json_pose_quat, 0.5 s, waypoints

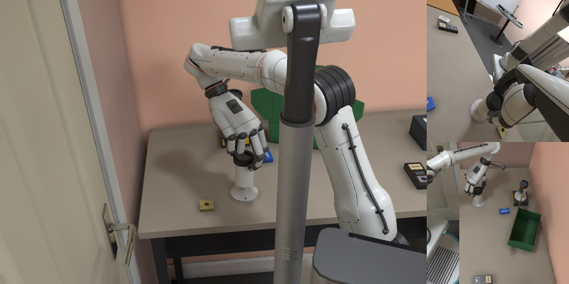R 326 371 135, 0 -1 -100, -48 -88 0, 62, tips 21 23 177, 34 107 178, 9 107 178, -14 61 80, -31 59 73. Base. Camera -612 58 854, 76 33 -56, 36 -93 -5
{"arm": {"position": [0.326, 0.371, 0.135], "rotation": [0.003, 0.969, -0.245, 0.002], "gripper": 0.062, "thumb": [0.021, 0.023, 0.177], "index": [0.034, 0.107, 0.178], "middle": [0.009, 0.107, 0.178], "ring": [-0.014, 0.061, 0.080], "little": [-0.031, 0.059, 0.073]}, "base": [0.000, 0.000, 0.000]}

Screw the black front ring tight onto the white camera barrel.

{"arm": {"position": [0.327, 0.370, 0.136], "rotation": [0.002, 0.989, 0.147, 0.000], "gripper": 0.067, "thumb": [0.022, 0.022, 0.177], "index": [0.034, 0.110, 0.178], "middle": [0.009, 0.110, 0.178], "ring": [-0.014, 0.058, 0.092], "little": [-0.031, 0.056, 0.082]}}
